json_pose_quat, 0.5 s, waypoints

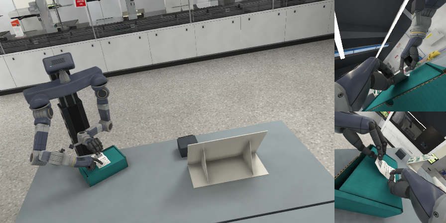R 550 -109 875, 4 22 -98, 15 96 22, 0, tips 32 78 94, 29 110 121, 6 40 64, -10 37 59, -22 37 54. L 468 -39 914, 86 10 -50, -50 -5 -87, 0, tips 15 -42 123, 21 -53 125, 5 -55 125, -12 -48 121, -27 -51 110. Base. Camera 1915 -317 1932, -76 43 -50, 55 82 -14
{"right": {"position": [0.550, -0.109, 0.875], "rotation": [0.009, 0.076, 0.991, 0.110], "gripper": 0.000, "thumb": [0.032, 0.078, 0.094], "index": [0.029, 0.110, 0.121], "middle": [0.006, 0.040, 0.064], "ring": [-0.010, 0.037, 0.059], "little": [-0.022, 0.037, 0.054]}, "left": {"position": [0.468, -0.039, 0.914], "rotation": [0.374, -0.645, 0.578, -0.331], "gripper": 0.000, "thumb": [0.015, -0.042, 0.123], "index": [0.021, -0.053, 0.125], "middle": [0.005, -0.055, 0.125], "ring": [-0.012, -0.048, 0.121], "little": [-0.027, -0.051, 0.110]}, "base": [0.000, 0.000, 0.000]}

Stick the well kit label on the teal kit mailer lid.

{"right": {"position": [0.550, -0.109, 0.866], "rotation": [0.009, 0.076, 0.992, 0.104], "index": [0.028, 0.105, 0.122], "ring": [-0.010, 0.038, 0.058]}, "left": {"rotation": [0.374, -0.645, 0.579, -0.331], "thumb": [0.015, -0.041, 0.124], "index": [0.021, -0.054, 0.125], "middle": [0.005, -0.056, 0.125], "ring": [-0.012, -0.049, 0.121], "little": [-0.028, -0.052, 0.110]}}
